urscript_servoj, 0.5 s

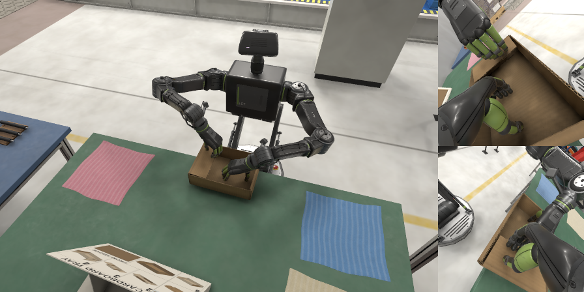R joints 108 37 -92 94 118 -77 -33, 450 -98 84, 0 -22 -98, -1 98 -22, 18, tips 15 30 124, 21 63 125, 4 62 125, -12 63 121, -28 65 109. L joints 86 29 -77 80 109 -72 -42, 511 45 17, 1 0 -100, 0 100 0, 67, tips 15 -5 124, 21 -87 125, 4 -87 124, -13 -89 122, -27 -90 109. Torso joints 237. Base. Camera 1233 220 1014, -64 -23 -73, -32 95 -2
servoj([1.8802, 0.6372, -1.6129, 1.6334, 2.0610, -1.3373, -0.5820]) # right
rq_move(208) # right
set_thumb([0.015, 0.030, 0.124]) # right
set_index([0.021, 0.063, 0.125]) # right
set_middle([0.004, 0.062, 0.125]) # right
set_ring([-0.012, 0.063, 0.121]) # right
set_little([-0.028, 0.065, 0.109]) # right
servoj([1.5005, 0.5134, -1.3393, 1.4036, 1.8949, -1.2539, -0.7305]) # left
rq_move(76) # left
set_thumb([0.015, -0.005, 0.124]) # left
set_index([0.021, -0.087, 0.125]) # left
set_middle([0.004, -0.087, 0.124]) # left
set_ring([-0.013, -0.089, 0.122]) # left
set_little([-0.027, -0.090, 0.109]) # left
set_torso([0.237])
set_base([0.000, 0.000, 0.0000])

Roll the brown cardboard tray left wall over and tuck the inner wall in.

servoj([1.9064, 0.5831, -1.6423, 1.5987, 2.0268, -1.3982, -0.5548]) # right
rq_move(210) # right
set_thumb([0.015, 0.031, 0.124]) # right
set_index([0.021, 0.064, 0.125]) # right
servoj([1.4815, 0.5136, -1.3519, 1.4029, 1.8842, -1.2457, -0.7392]) # left
rq_move(80) # left
set_thumb([0.015, -0.007, 0.124]) # left
set_index([0.021, -0.087, 0.126]) # left
set_middle([0.004, -0.087, 0.125]) # left
set_little([-0.027, -0.091, 0.109]) # left
